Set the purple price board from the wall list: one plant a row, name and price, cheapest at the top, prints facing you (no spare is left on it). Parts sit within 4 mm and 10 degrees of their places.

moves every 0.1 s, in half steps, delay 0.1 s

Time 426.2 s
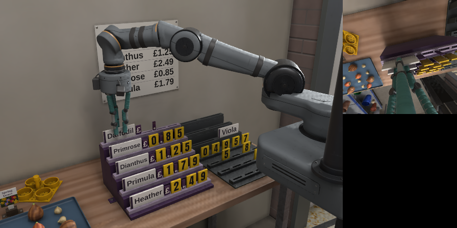C521 R452607488500600500548500588022e509535474

R500474500
R504448501
R521432508
R543430519
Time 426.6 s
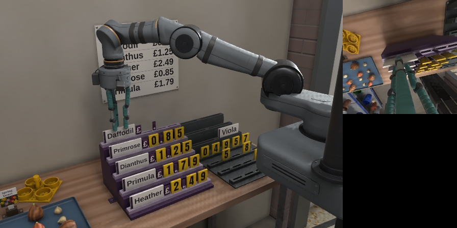C521 R453600488500600500548500588030e511529474

R571456533
R592488540e591464536
R601502544
R601504542
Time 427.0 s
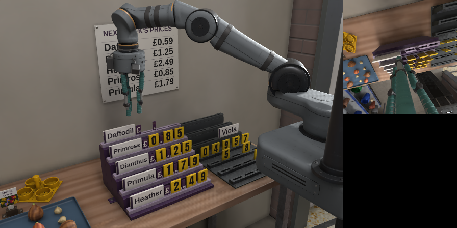C521 R466592495500600501548499588030e524522479

R600506542
R598510541
R599518544
R599524544
